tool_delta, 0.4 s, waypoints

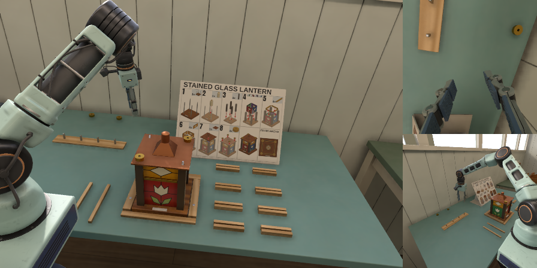R -240 519 1045, 7 98 17, -39 -13 91, 54. Base. Camera 657, 4 51 86, 100 -8 0

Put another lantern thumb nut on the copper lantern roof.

R530588543496495448500 B500500500
